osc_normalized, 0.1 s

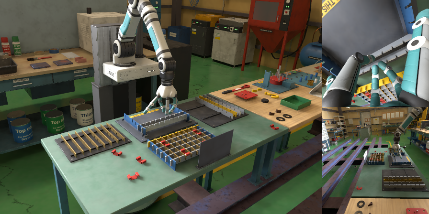R 545 -27 80, 3 0 -100, 100 9 3, 15, tips 0 -16 146, 113 -37 129, 9 13 147, -9 13 146, -113 -37 129. Base. Camera 1586 -851 703, -73 55 -41, 59 81 3

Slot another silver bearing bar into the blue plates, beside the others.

[0.000, 0.108, 0.016, 0.003, 0.005, 0.110, 0.80, 0.000, 0.000, 0.000, 0.000, 0.000, 0.000, 0.000, 0.000, 0.000, 0.000, 0.000, 0.000, 0.000, 0.000, 0.000, 0.000, 0.000, 0.000]
